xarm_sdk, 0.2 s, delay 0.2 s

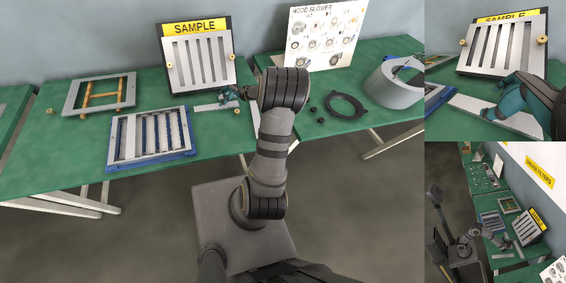R 531 -9 50, 2 76 -65, 100 -3 0, 30, tips 13 10 105, 13 68 105, 6 37 62. Base. Camera 5 144 601, 49 -11 -87, -22 -98 0
arm.set_servo_cartesian([531.5, -9.4, 50.5, -179.7, -49.2, 88.2])
arm.set_gripper_position(314)
arm.move_thumb(13.1, 10.0, 104.7)
arm.move_index(12.7, 68.1, 105.4)
arm.move_middle(5.6, 36.7, 61.9)
base.move(0.0, 0.0, 0.0)

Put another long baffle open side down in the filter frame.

arm.set_servo_cartesian([527.7, 3.4, 17.9, -179.7, -49.2, 87.7])
arm.set_gripper_position(318)
arm.move_thumb(13.2, 9.7, 104.7)
arm.move_index(12.7, 68.3, 105.4)
arm.move_middle(5.7, 36.5, 61.9)
